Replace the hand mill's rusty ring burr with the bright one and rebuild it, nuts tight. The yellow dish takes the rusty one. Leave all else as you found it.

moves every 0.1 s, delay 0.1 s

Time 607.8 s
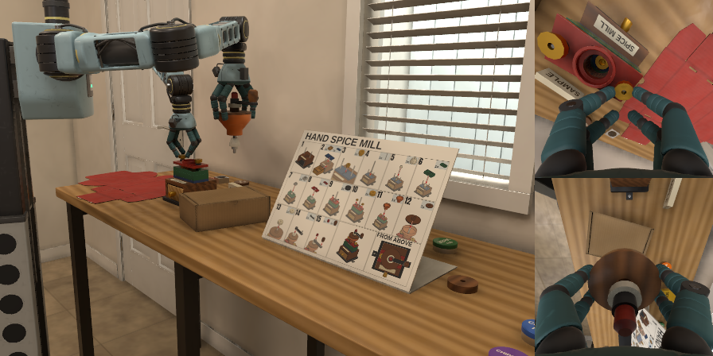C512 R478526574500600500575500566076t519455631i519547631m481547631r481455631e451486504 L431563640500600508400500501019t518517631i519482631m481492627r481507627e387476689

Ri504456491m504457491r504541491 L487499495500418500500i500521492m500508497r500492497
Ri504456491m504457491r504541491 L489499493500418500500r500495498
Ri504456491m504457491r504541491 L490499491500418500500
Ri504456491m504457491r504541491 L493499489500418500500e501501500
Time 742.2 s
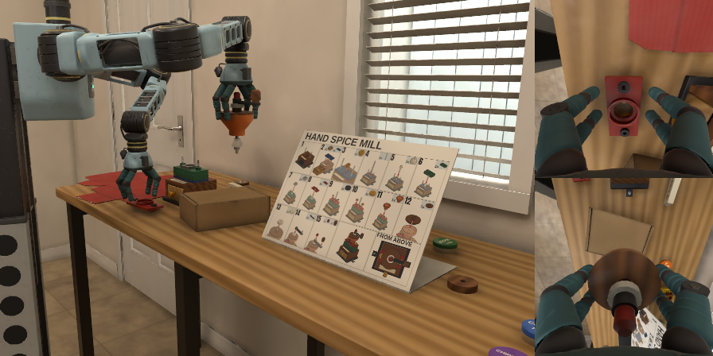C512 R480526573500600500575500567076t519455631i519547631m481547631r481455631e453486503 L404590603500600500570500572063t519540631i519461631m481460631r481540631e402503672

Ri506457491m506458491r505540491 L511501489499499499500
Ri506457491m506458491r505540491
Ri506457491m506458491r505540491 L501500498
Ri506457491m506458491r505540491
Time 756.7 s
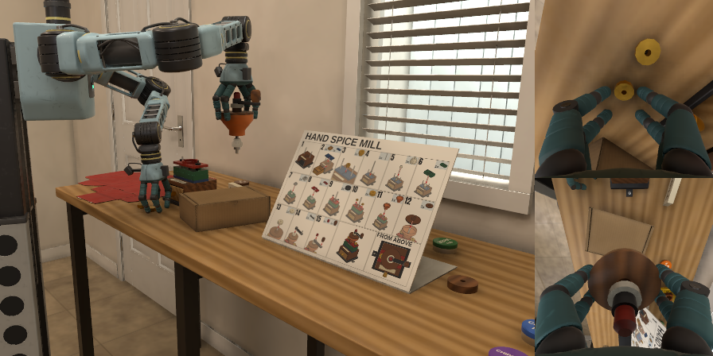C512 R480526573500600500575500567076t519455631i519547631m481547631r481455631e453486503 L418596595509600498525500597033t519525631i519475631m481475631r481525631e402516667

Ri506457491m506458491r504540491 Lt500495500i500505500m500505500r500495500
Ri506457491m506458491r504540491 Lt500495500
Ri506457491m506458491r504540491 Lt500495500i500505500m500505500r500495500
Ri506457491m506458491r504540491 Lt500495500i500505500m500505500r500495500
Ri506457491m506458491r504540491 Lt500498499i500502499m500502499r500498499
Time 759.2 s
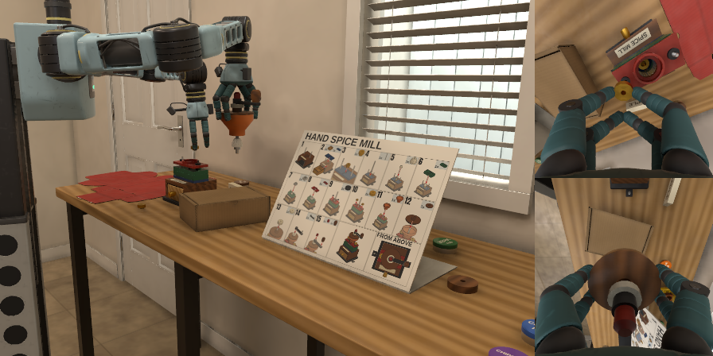C512 R480526573500600500575500567076t519455631i519547631m481547631r481455631e453486502 L450552618508600501484500599018t519517630i519482631m481494627r481506626e399494679

Ri506457491m506458491r504540491
Ri506457491m506458491r504540491
Ri506457491m506458491r504540491
Ri506457491m506458491r504540491 L498501500500499499500
Ri506457491m506458491r504540491 L498506501500495499500
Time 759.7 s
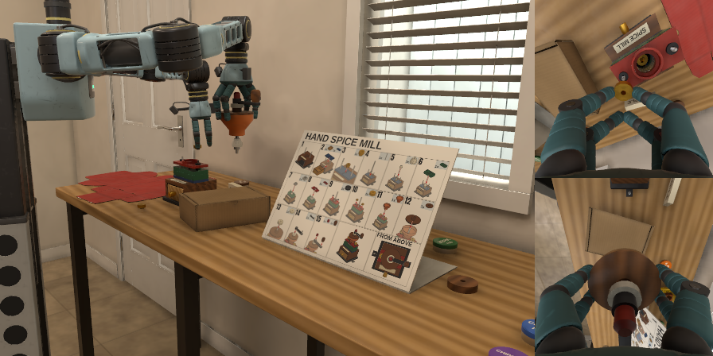C512 R480526573500600500575500567076t519455631i519547631m481547631r481455631e453486503 L451552619508600501483500599018t519517630i519482631m481494627r481506626e399494679

Ri506457491m506458491r504540491 L498512501500491500500
Ri506457491m506458491r504540491 L499518502500486500500
Ri506457491m506458491r504540491 L499521502500485500500
Ri506457491m506458491r504540491 L499519502500488500500
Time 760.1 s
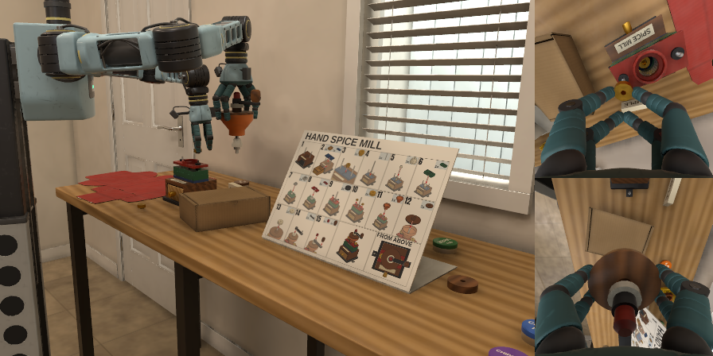C512 R480526573500600500575500567076t519455631i519547631m481547631r481455631e453486503 L451557619508600502471500596018t519517630i519482631m481494627r481506626e399496678

Ri506457491m506458491r504540491 L498516501
Ri506457491m506458491r504540491 L498512500
Ri506457491m506458491r504540491 L498509500
Ri506457491m506458491r504540491
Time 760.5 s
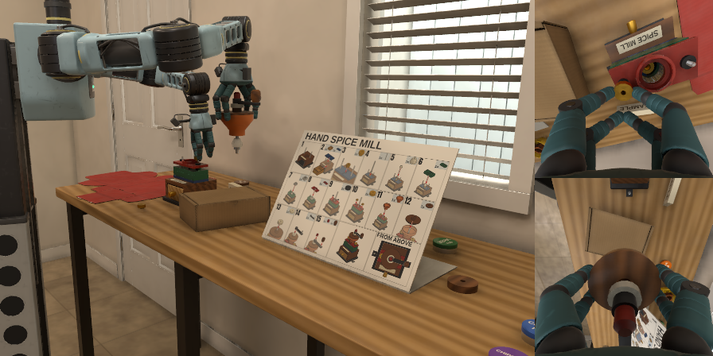C512 R480526573500600500575500567076t519455631i519547631m481547631r481455631e453486502 L451562619508600503466500594018t519517630i519482631m481494627r481506626e399499678

Ri506457491m506458491r504540491
Ri506457491m506458491r504540491
Ri506457491m506458491r504540491 L498500500
Ri506457491m506458491r504540491
Ri506457491m506458491r504540491
Ri506457491m506458491r504540491 L498500500500501500500
Ri506457491m506458491r504540491 L499500499500504500500i500520492
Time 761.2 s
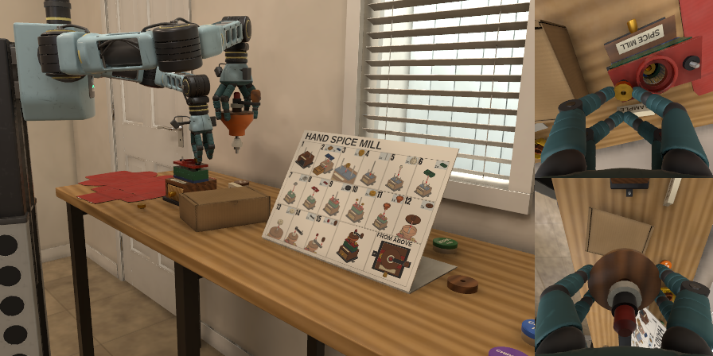C512 R480526573500600500575500567076t519455631i519547631m481547631r481455631e453486502 L451563619508600503466500594018t519517630i519482631m481494627r481506626e399499678

Ri506457491m506458491r504540491 L499500497500520500500e502495499
Ri506457491m506458491r504540491 L499499493500543500500
Ri506457491m506458491r504540491 L499499491500563499500
Ri506457491m506458491r504540491 L497499489500575499500
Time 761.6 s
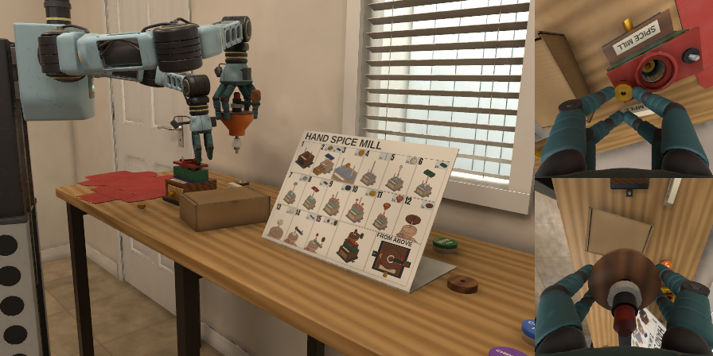C512 R480526573500600500575500567076t519455631i519547631m481547631r481455631e453486503 L451563618508600500491500600018t519517630i519482631m481494627r481506626e399498678

Ri506457491m506458491r504540491 L494499489500580499500
Ri506457491m506458491r504540491 L492500490501582500500
Ri506457491m506458491r504540491 L490500491501582500500
Ri506457491m506458491r504540491 L488500494500582500500
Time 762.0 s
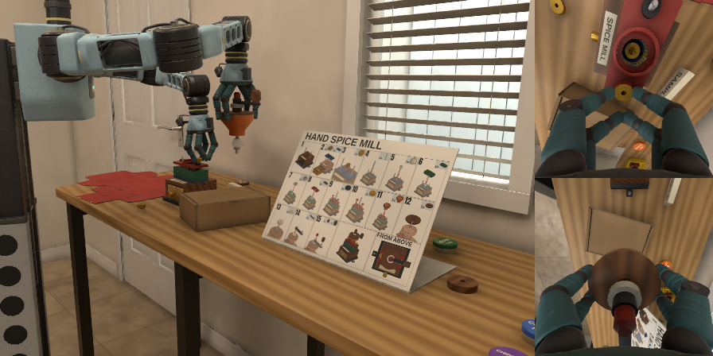C512 R480526573500600500575500567076t519455631i519547631m481547631r481455631e453486502 L450563615506600494570500571018t518517630i519482631m481494627r481506626e400497678

Ri506457491m506458491r504540491 L486499496500582500500e501497499
Ri506457491m506458491r504540491 L486499499500582500500e500495501
Ri506457491m506458491r504540491 L486499502500582500500e501496499
Ri506457491m506458491r504540491 L487500505500582500500e500496501
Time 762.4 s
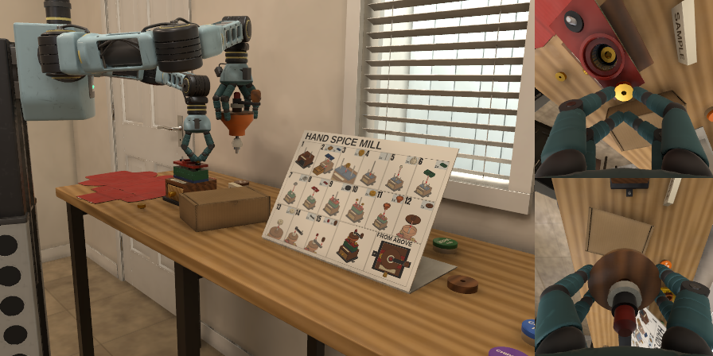C512 R480526573500600500575500567076t519455631i519547631m481547631r481455631e453486502 L446563613499600492599500490018t519517631i519483631m481494627r481506626e400496678

Ri506457491m506458491r504540491 L488500507500582500500e501497499
Ri506457491m506458491r504540491 L490500510500582500500e502496498
Ri506457491m506458491r504540491 L492499511500581500500
Ri506457491m506458491r504540491 L495499512500581500500
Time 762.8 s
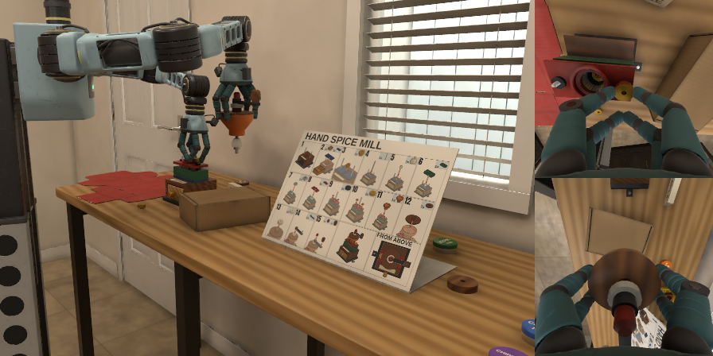C512 R480526573500600500575500567076t519455631i519547631m481547631r481455631e453486502 L442563615493600496554500416018t519517631i519483630m481494627r481506626e400494677

Ri506457491m506458491r504540491 L497499513500582500500
Ri506457491m506458491r504540491 L500499513500582500500
Ri506457491m506458491r504540491 L503499512500582500500
Ri506457491m506458491r504540491 L505500511500582500500
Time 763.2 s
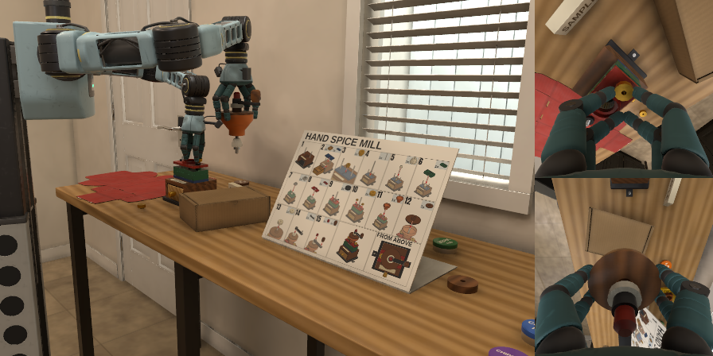C512 R480526573500600500575500567076t519455631i519547631m481547631r481455631e453485502 L442563619492600502468500405018t519517631i519483630m481494627r481506626e400493678

Ri506457491m506458491r504540491 L507500509500582500500
Ri506457491m506458491r504540491 L509499507501582500500
Ri506457491m506458491r504540491 L510499504501582500500
Ri506457491m506458491r504540491 L511499502501582500500
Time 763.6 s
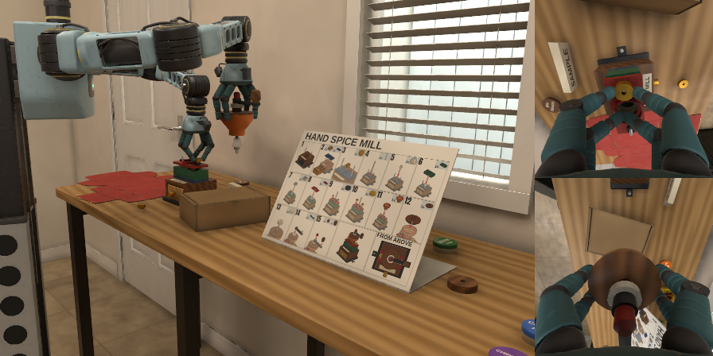C512 R480526573500600500575500567076t519455631i519547631m481547631r481455631e453485502 L445563622497600508406500466018t519517631i519483630m481494627r481506626e400492677

Ri506457491m506458491r504540491 L511499499500581500500e502492499
Ri506457491m506458491r504540491 L510499496500581500500
Ri506457491m506458491r504540491 L507499496500566499500
Ri506457491m506458491r504540491 L504499497500542499500
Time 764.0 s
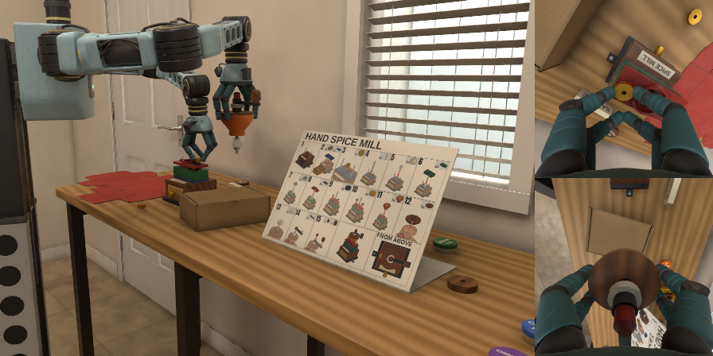C512 R480526573500600500575500567076t519455631i519547631m481547631r481455631e453486503 L449563622504600507414500551018t519517631i519483631m481494627r481506626e401490677

Ri506457491m506458491r504540491
Ri506457491m506458491r504540491 L499499499500507500500
Ri506457491m506458491r504540491
Ri506457491m506458491r504540491
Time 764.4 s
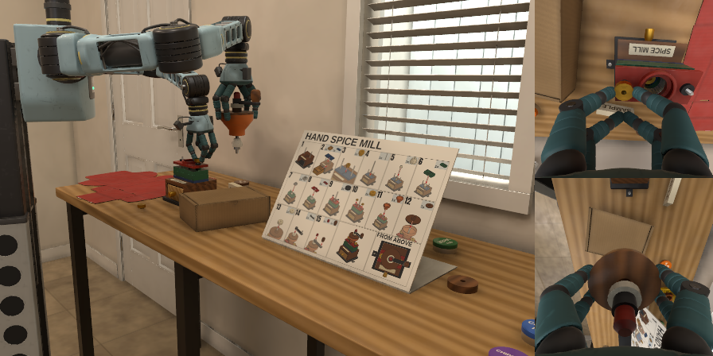C512 R480526573500600500575500567076t519455631i519547631m481547631r481455631e453486503 L450563621507600506431500572018t519517631i519483631m481494627r481506626e401490677

Ri506457491m506458491r504540491
Ri506457491m506458491r504540491
Ri506457491m506458491r504540491 L498499500500499500500t500492497i500513495m500504498r500496498
Ri506457491m506458491r504540491 L498499501500497500500t500498499i500503499m500501499r500499499
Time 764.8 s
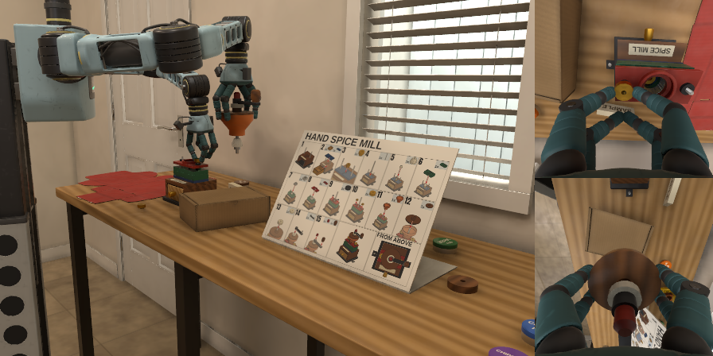C512 R480526573500600500575500567076t519455631i519547631m481547631r481455631e453486503 L450563621506600506431500572018t519517631i519483631m481494627r481506626e401490677

Ri506457491m506458491r504540491 L497499501500489500500t500502500i500498500m500498500r500502500
Ri506457491m506458491r504540491 L494499503500467500500t500504500i500496500m500496500r500504500
Ri506457491m506458491r504540491 L491500504500445500500t500505500i500496500m500495501r500505501
Ri506457491m506458491r504540491 L489500504500429500500
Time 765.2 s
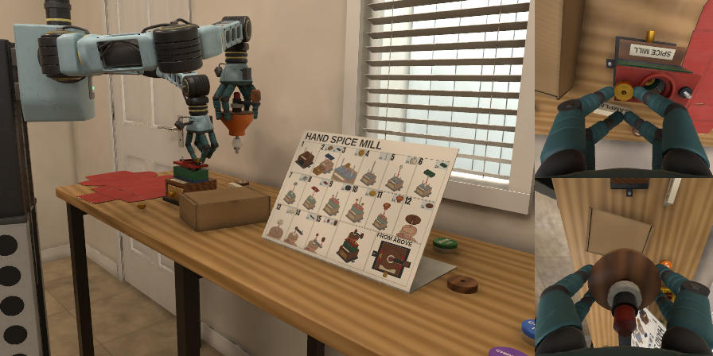C512 R480526573500600500575500567076t519455631i519547631m481547631r481455631e453486503 L449563621505600507418500558024t519520631i519479631m481491627r481508627e401490677

Ri506457491m506458491r504540491 L487499503500422500500t500501500m500496501r500504501
Ri506457491m506458491r504540491 L487499500500419500500m500493502r500508502
Ri506457491m506458491r504540491 L487499497500419500500t500500501m500491503r500509503
Ri506457491m506458491r504540491 L488500494500418500500t500501500m500491503r500509503
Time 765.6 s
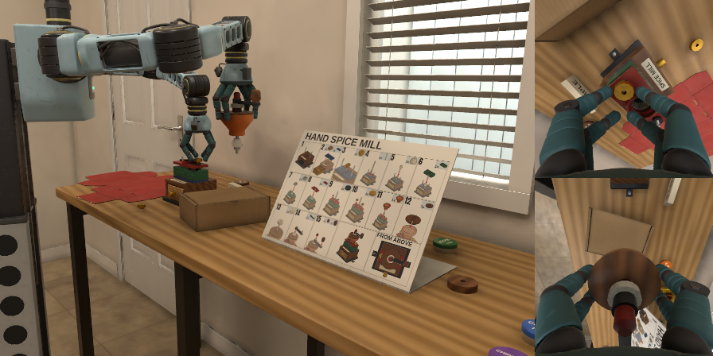C512 R480526573500600500575500567076t519455631i519547631m481547631r481455631e453486503 L445563622498600508403500477029t519522631i519477631m481486628r481514628e400492677

Ri506457491m506458491r504540491 L489499492500419500500e499504501
Ri506457491m506458491r504540491 L491500491500418500500m500496501r500504501e500502500
Ri506457491m506458491r504540491 L493499489500419500500e500504499
Ri506457491m506458491r504540491 L496499489500419500500e500506499
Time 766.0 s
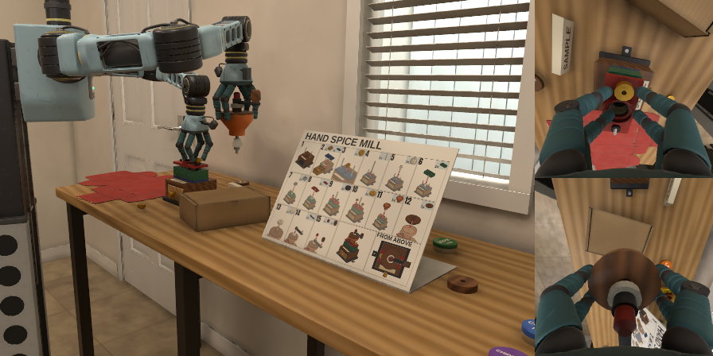C512 R480526573500600500575500567076t519455631i519547631m481547631r481455631e453486503 L442563620493600503456500410030t519523631i519477631m481479631r481521631e400493677

Ri506457491m506458491r504540491 L499499488500419500500m500499500e500506499
Ri506457491m506458491r504540491 L501500488500418500500e499504501
Ri506457491m506458491r504540491 L504499489500418500500e499504501
Ri506457491m506458491r504540491 L506499491500418500500
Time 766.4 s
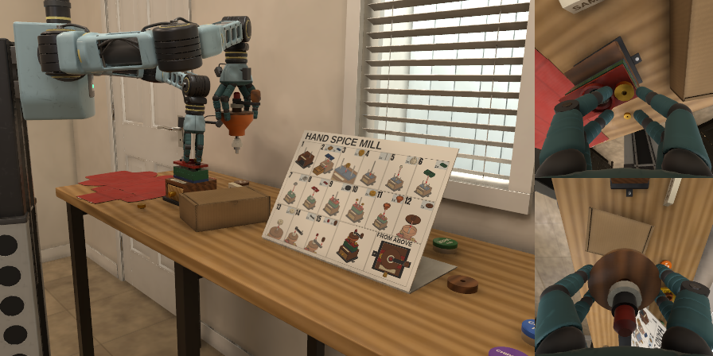C512 R480526573500600500575500567076t519455631i519547631m481547631r481455631e453486502 L442563616493600496543500410030t519523631i519477631m481478631r481522631e400495677

Ri506457491m506458491r504540491 L508499493500419500500
Ri506457491m506458491r504540491 L509499495500419500500
Ri506457491m506458491r504540491 L510499497500419500500
Ri506457491m506458491r504540491 L510499500500419500500
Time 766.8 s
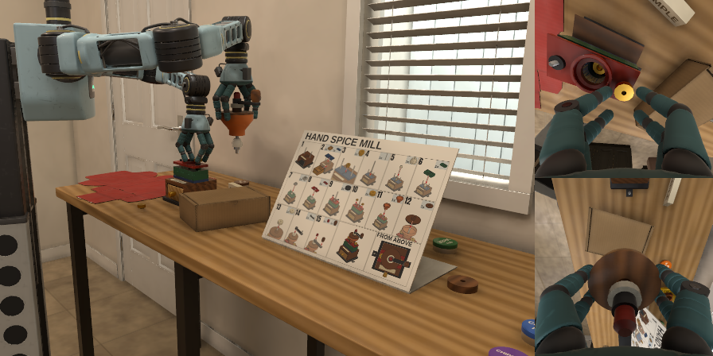C512 R480526573500600500575500567076t519455631i519547631m481547631r481455631e453486503 L445563613498600492597500477030t519523631i519477631m481477631r481522631e400496678

Ri506457491m506458491r504540491 L510499502500419499500
Ri506457491m506458491r504540491 L509499505500418499500
Ri506457491m506458491r504540491 L508499508500418499500e500500500
Ri506457491m506458491r504540491 L506499510499418499500
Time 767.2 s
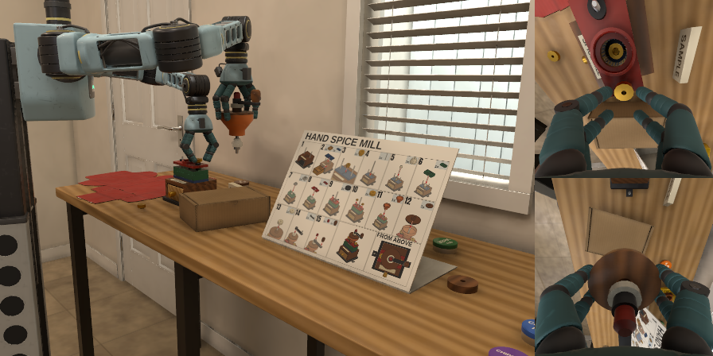C512 R480526573500600500575500567076t519455631i519547631m481547631r481455631e453486503 L449562614505600494579500561030t519523631i519477631m481477631r481522631e399497678

Ri506457491m506458491r504540491 L504500511499419500500
Ri506457491m506458491r504540491 L501499511500419500500
Ri506457491m506458491r504540491 L499499511500426500500
Ri506457491m506458491r504540491 L498499507500448500500
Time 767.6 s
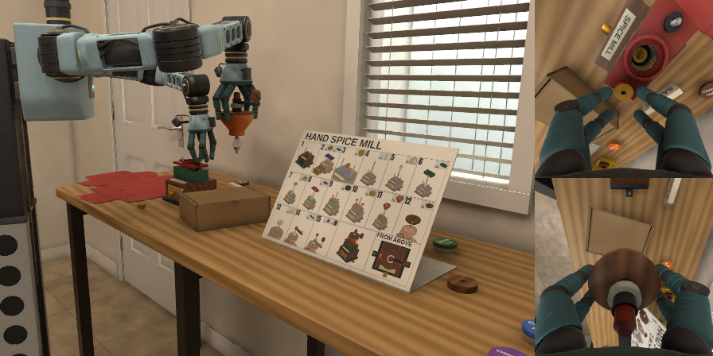C512 R480526573500600500575500567076t519455631i519547631m481547631r481455631e453486503 L451562618508600500503500600030t519523631i519477631m481477631r481522631e399498678

Ri506457491m506458491r504540491
Ri506457491m506458491r504540491
Ri506457491m506458491r504540491
Ri506457491m506458491r504540491
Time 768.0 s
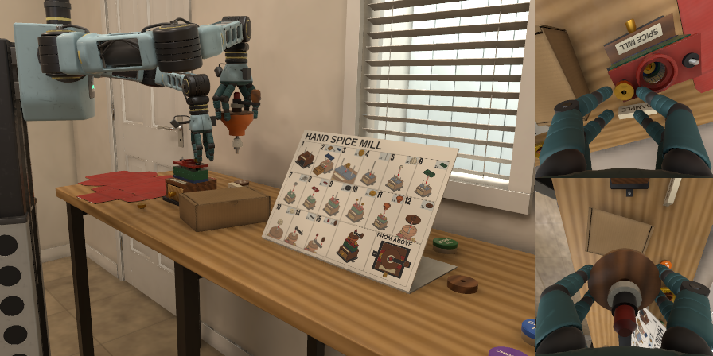C512 R480526573500600500575500567076t519455631i519547631m481547631r481455631e453486503 L451562619508600502469500595030t519523631i519477631m481477631r481522631e399498678

Ri506457491m506458491r504540491 Lt500498500i500502500m500501500r500499500
Ri506457491m506458491r504540491 L498500500500501499500t500496500i500504500m500504500r500496500
Ri506457491m506458491r504540491 L498500500500504499500t500496500
Ri506457491m506458491r504540491 L499500497500522500500t500496500i500504500m500504500r500496500
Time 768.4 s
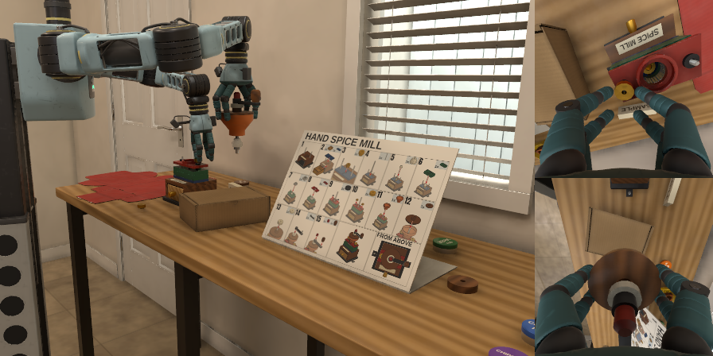C512 R480526573500600500575500567076t519455631i519547631m481547631r481455631e453486503 L451562619508600502469500595025t519520631i519480631m481480631r481520631e399498678

Ri506457491m506458491r504540491 L499500494500545500500t500498500i500499500m500504500r500496500
Ri506457491m506458491r504540491 L499500490500565500500t500497499i500506498m500504499r500496499e502494499
Ri506457491m506458491r504540491 L497500489500576500500t500493497i500513495m500511496r500489496
Ri506457491m506458491r504540491 L494499489500580500500t500488495i500520492m500517493r500484493
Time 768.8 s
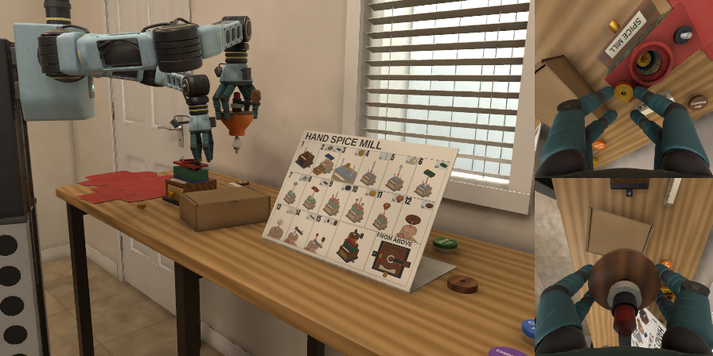C512 R480526573500600500575500567076t519455631i519547631m481547631r481455631e453486503 L451563617508600497526500596021t519518630i519481630m481485630r481515630e399497678

Ri506457491m506458491r504540491 L492499490500581500500t500489496i500518493
Ri506457491m506458491r504540491 L490499492500581499500t500488496i500519493r500490496
Ri507457491m507458491r504540491 L488499494500581499500
Ri507457491m507458491r504540491 L487499496500582499500
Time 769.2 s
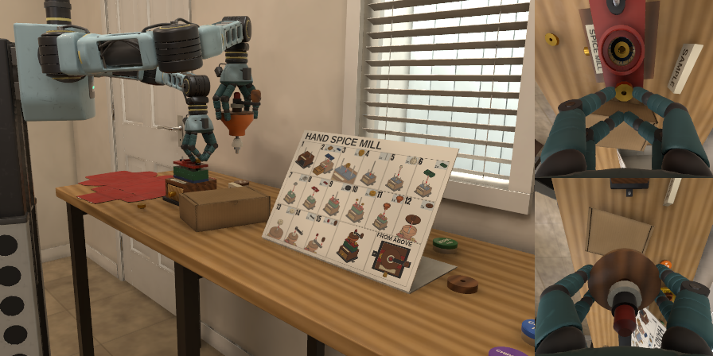C512 R480526573500600500575500567076t519455631i519547631m481547631r481455631e453486503 L448563614504600492591500540019t519517630i519482630m481494626r481506626e399496678

Ri507457491m507458491r504540491 L486499499500582500500
Ri507457491m507458491r504540491 L487499502500582500500
Ri507457491m507458491r504540491 L487499504500582500500e502495498
Ri507457491m507458491r504540491 L488499507500582500500e503494497
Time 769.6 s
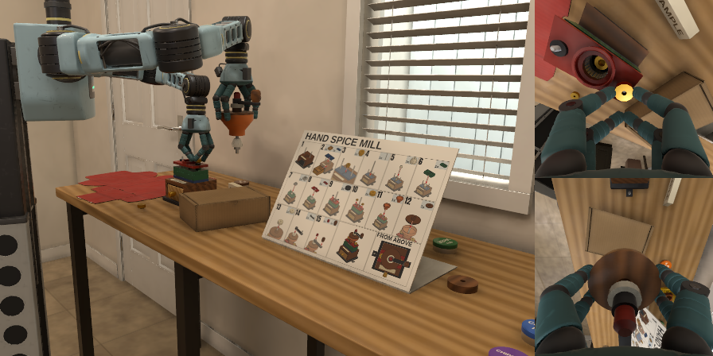C512 R480526573500600500575500567076t519455631i519547631m481547631r481455631e453486503 L444563614496600492589500454019t519517630i519483630m481494626r481506627e399496678

Ri507457491m507458491r504540491 L490499509500582500500
Ri507457491m507458491r504540491 L492499510500581500500
Ri507457491m507458491r504540491 L494499511500581500500
Ri507457491m507458491r504540491 L497499512500581500500
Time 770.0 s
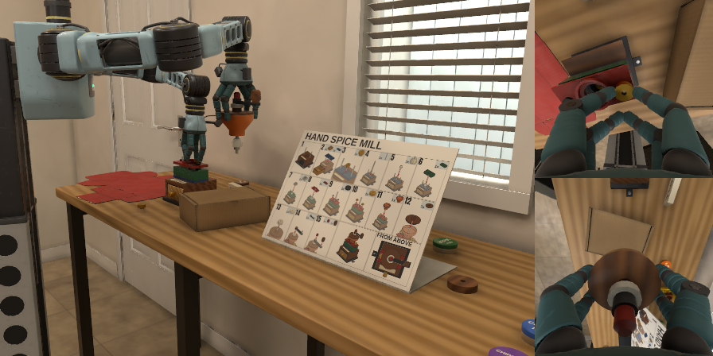C512 R480526573500600500575500567076t519455631i519547631m481547631r481455631e453486502 L442563617492600498520500402019t519518630i519483630m481494626r481506627e400494677

Ri507457491m507458491r504540491 L500499512500582500500
Ri507457491m507458491r504540491 L502499512500582500500
Ri507457491m507458491r504540491 L505499510500582499500
Ri507457491m507458491r504540491 L507499509500581499500
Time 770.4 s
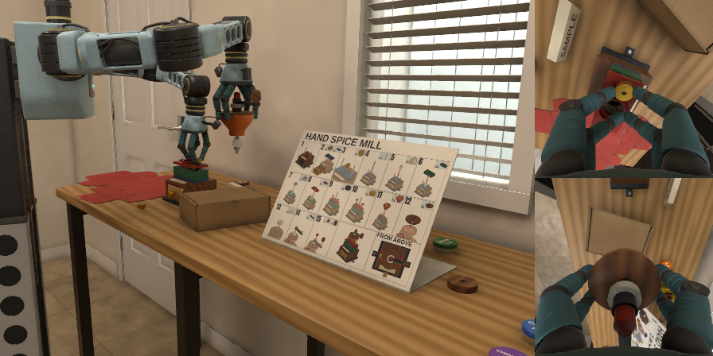C512 R480526573500600500575500567076t519455631i519547631m481547631r481455631e453486502 L443563621494600505436500423019t519517630i519483630m481494626r481506627e400493677

Ri507457491m507458491r504540491 L509499507500581500500
Ri507457491m507458491r504540491 L510499504501582500500e502491499
Ri507457491m507458491r504540491 L510499501501582500500
Ri507457491m507458491r504540491 L510499499500582500500
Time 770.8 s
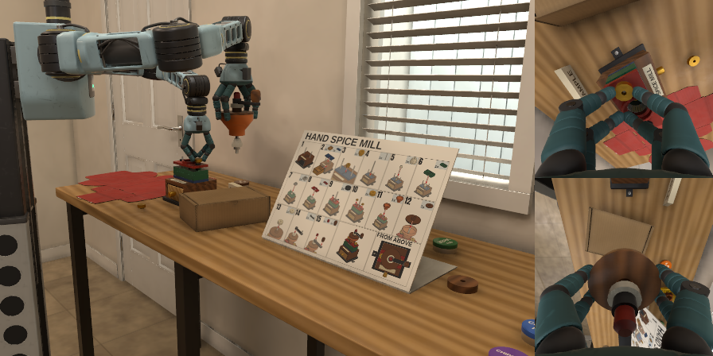C512 R480526573500600500575500567076t519455631i519547631m481547631r481455631e453486503 L446563622500600508400500502019t519517630i519483630m481494626r481506627e401491677

Ri507457491m507458491r504540491 L510499496500581500500
Ri507457491m507458491r504540491 L507499496500564500500
Ri507457491m507458491r504540491 L503498497500539499500
Ri507457491m507458491r504540491
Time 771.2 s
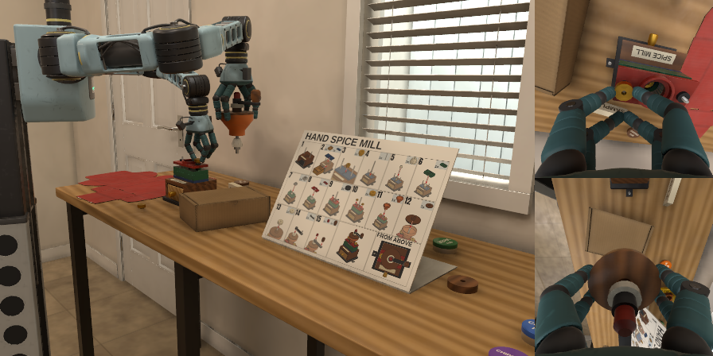C512 R480526573500600500575500567076t519455631i519547631m481547631r481455631e453486503 L449563621506600506428500569019t519517630i519482631m481494626r481506627e401490677

Ri507457491m507458491r504540491 L499499500500506500500
Ri507457491m507458491r504540491
Ri507457491m507458491r504540491
Ri507457491m507458491r504540491
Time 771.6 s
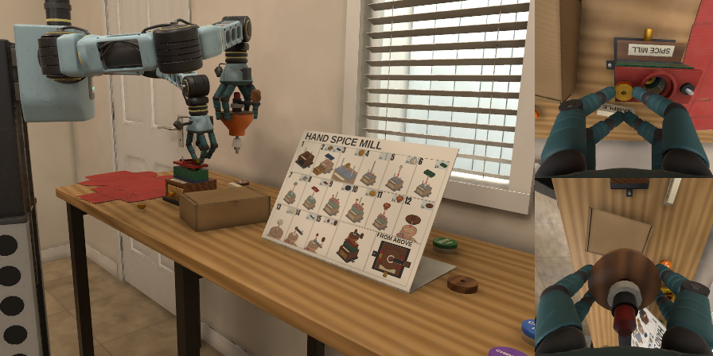C512 R480526573500600500575500567076t519455631i519547631m481547631r481455631e453486503 L450563621506600506431500573019t519517630i519482631m481494626r481506627e401490677

Ri507457491m507458491r504540491
Ri507457491m507458491r504540491 L499499501500499500500t500494498i500511496m500503498r500497498
Ri507457491m507458491r504540491 L498499501500497500500t500499500i500501500m500501500r500499500
Ri507457491m507458491r504540491 L497499502500485500500t500502500i500498500m500498500r500502500
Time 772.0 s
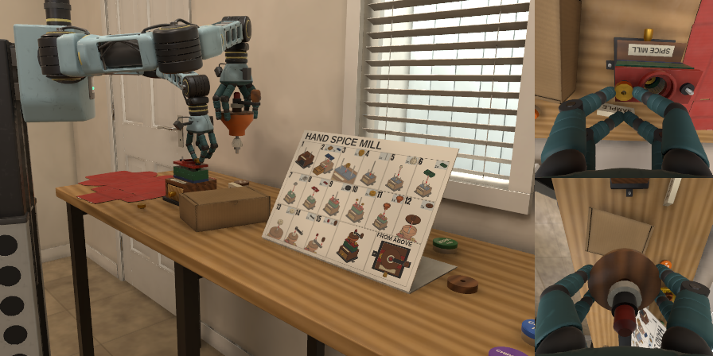C512 R480526573500600500575500567076t519455631i519547631m481547631r481455631e453486503 L450563621506600506431500572020t519518630i519482631m481493627r481506627e401490677

Ri507457491m507458491r504540491 L494499504500462500500t500504500i500496500m500496500r500504500
Ri507457491m507458491r504540491 L491499504500440500500m500496500r500504500
Ri507457491m507458491r504540491 L488499503500427500500
Ri507457491m507458491r504540491 L486499501500421500500m500492502r500508502
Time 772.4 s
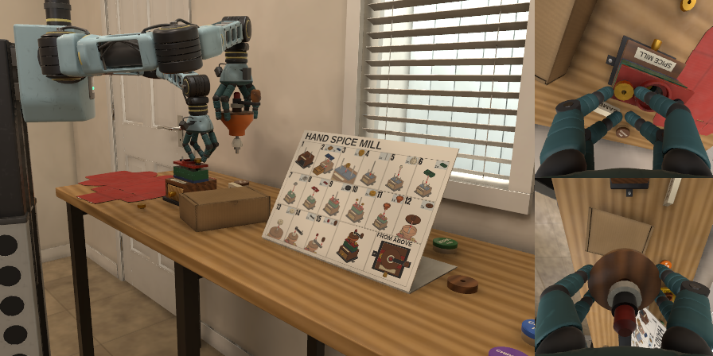C512 R480526573500600500575500567076t519455631i519547631m481547631r481455631e453486503 L448563622502600508404500528027t519522630i519478631m481490627r481510627e401491677

Ri507457491m507458491r504540491 L486499499500419500500i500499500m500491503r500510503e499503501
Ri507457491m507458491r504540491 L487500497500419500500t500501500m500490503r500510503e499503501
Ri507457491m507458491r504540491 L488499495500419500500t500501501m500492503r500508503e499503501
Ri507457491m507458491r504540491 L490500493500419500500e499505501
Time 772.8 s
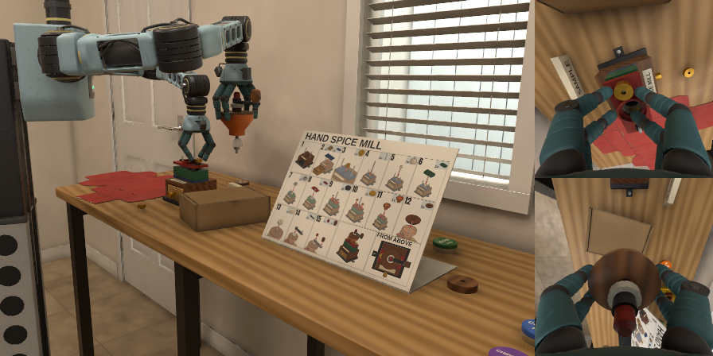C512 R480526573500600500575500567076t519455631i519547631m481547631r481455631e453486503 L444563621495600506417500444029t519522630i519478631m481480630r481520630e400492677

Ri507457491m507458491r504540491 L492499490500418500500r500503501
Ri507457491m507458491r504540491 L494500489500418500500
Ri507457491m507458491r504540491 L496499488500418500500m500499500
Ri507457491m507458491r504540491 L499499488500419500500
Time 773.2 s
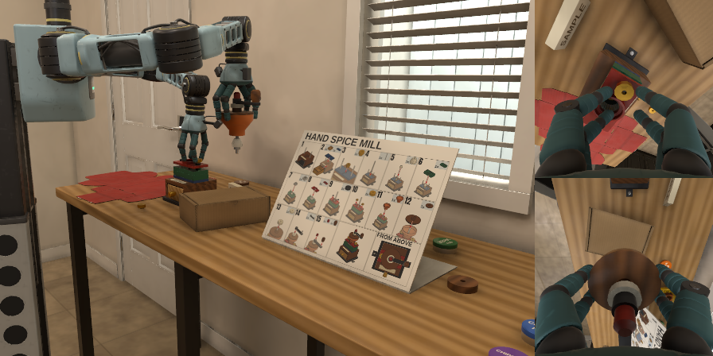C512 R480526573500600500575500567076t519455631i519547631m481547631r481455631e453486503 L442563618492600500492500400029t519523631i519478631m481478631r481522631e400494678

Ri507457491m507458491r504540491 L502499488500419500500
Ri507457491m507458491r504540491 L504500489500419500500
Ri507457491m507458491r504540491 L506500491500418500500
Ri507457491m507458491r504540491 L508499493500418500500
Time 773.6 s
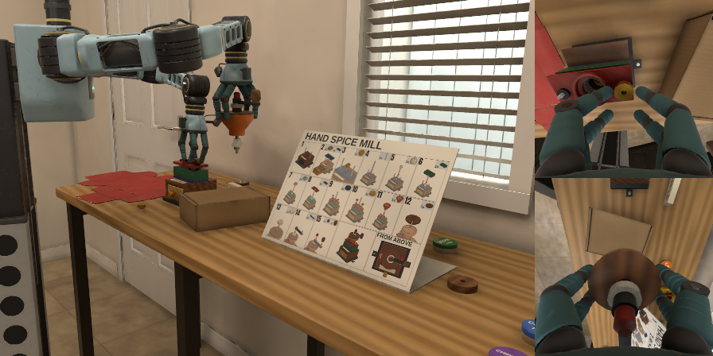C512 R480526573500600500575500567076t519455631i519547631m481547631r481455631e453486503 L443563614495600494573500431029t519523631i519478631m481477631r481523631e400496678

Ri507457491m507458491r504540491 L510499496499418500500e500502499
Ri507457491m507458491r504540491 L510499498499419500500
Ri507457491m507458491r504540491 L510499501499419500500
Ri507457491m507458491r504540491 L510500503500419500500
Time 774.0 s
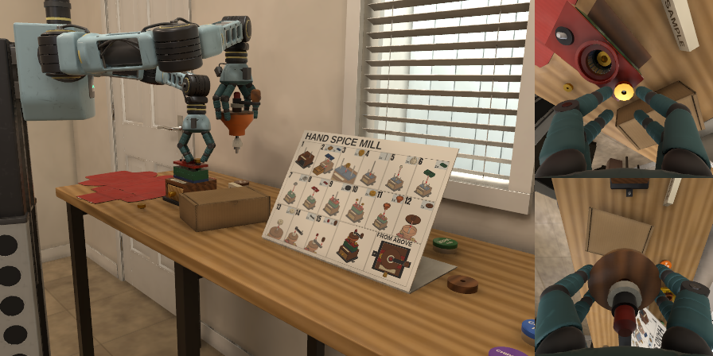C512 R480526573500600500575500567076t519455631i519547631m481547631r481455631e453486502 L447563613501600491599500514029t519523631i519478631m481477631r481523631e399496678

Ri507457491m507458491r504540491 L509499506500418500500
Ri507457491m507458491r504540491 L508499508500418500500e501501499
Ri507457491m507458491r504540491 L505499510500418499500e501500499
Ri507457491m507458491r504540491 L503499511500418499500
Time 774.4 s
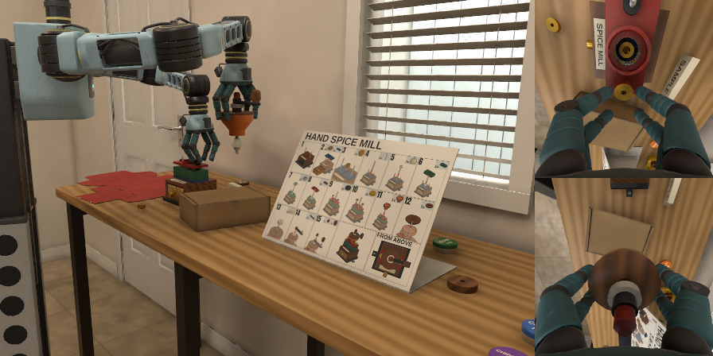C512 R480526573500600500575500567076t519455631i519547631m481547631r481455631e453486502 L450563616507600496551500586029t519523631i519478631m481477631r481523631e399497678

Ri507457491m507458491r504540491 L500499511500419500500
Ri507457491m507458491r504540491 L499500510500430500500
Ri507457491m507458491r504540491 L498500507500453500500
Ri507457491m507458491r504540491
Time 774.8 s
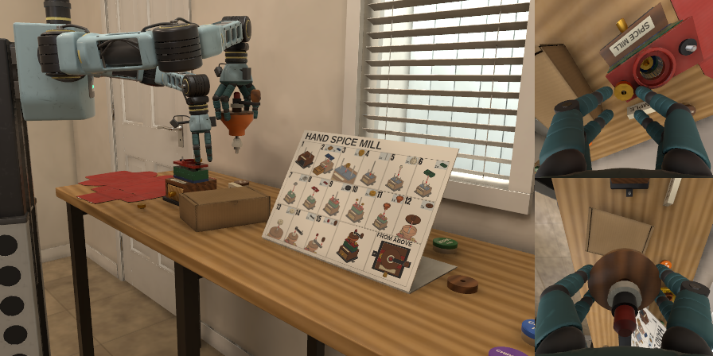C512 R480526573500600500575500567076t519455631i519547631m481547631r481455631e453486502 L451563619508600502476500597029t519523631i519478631m481477631r481523631e399498678

Ri507457491m507458491r504540491
Ri507457491m507458491r504540491
Ri507457491m507458491r504540491
Ri507457491m507458491r504540491 Lt500495500i500504500m500504500r500496500
Ri507457491m507458491r504540491 L499499500500502500500
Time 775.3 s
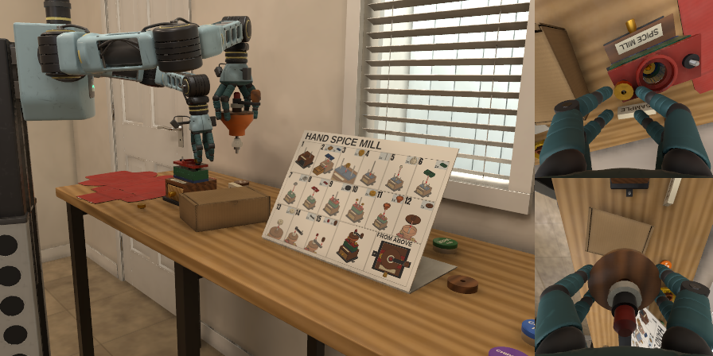C512 R480526573500600500575500567076t519455631i519547631m481547631r481455631e453486502 L451563619508600503468500595029t519523631i519478631m481477631r481523631e399498678

Ri507457491m507458491r504540491 L499499499500507500500t500494500i500504500m500504500r500495500
Ri507457491m507458491r504540491 L499499496500526500500i500501500m500504500r500496500
Ri507457491m507458491r504540491 L499500492500549500500t500496498i500506498m500505498r500495498
Ri507457491m507458491r504540491 L498500489500568500500t500491496i500514495m500512495r500488495
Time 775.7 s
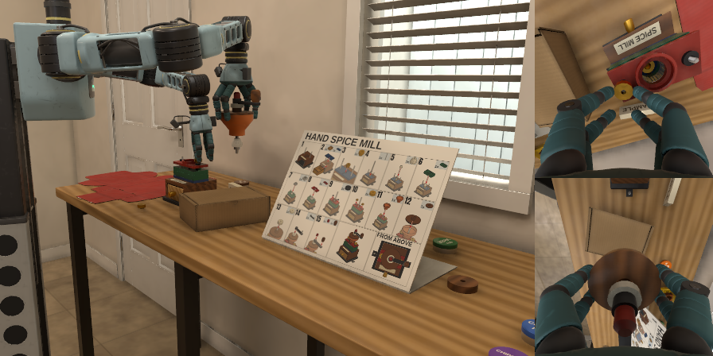C512 R480526573500600500575500567076t519455631i519547631m481547631r481455631e453486503 L451563619508600502482500598022t519518632i519480631m481482631r481518631e399498678

Ri507457491m507458491r504540491 L497500488500577500500t500487495i500520492m500517493r500483493e501495500
Ri507457491m507458491r504540491 L494499489500580500500r500486494e501494500
Ri507457491m507458491r504540491 L492499490500581500500t499487495i500519493r500491496e501494500
Ri507457491m507458491r504540491 L489499492500582500500m500506498r500494498
